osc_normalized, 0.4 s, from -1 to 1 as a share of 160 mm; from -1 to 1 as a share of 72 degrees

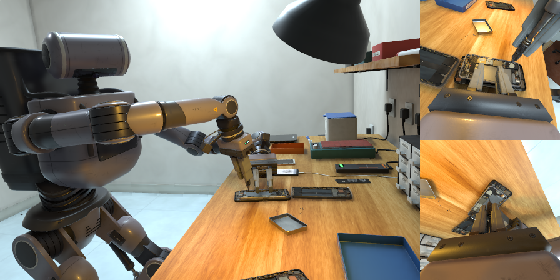R 563 -25 80, 17 23 -96, -83 55 -2, 13. L 608 20 26, 15 -86 -49, -99 -17 0, 28. Camera 728 -835 339, -30 94 -18, 95 29 -9

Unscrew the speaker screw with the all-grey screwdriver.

[-0.023, 0.044, 0.002, 0.000, -0.015, -0.608, 0.93, 0.000, 0.000, 0.000, 0.000, 0.000, 0.000, 0.40]
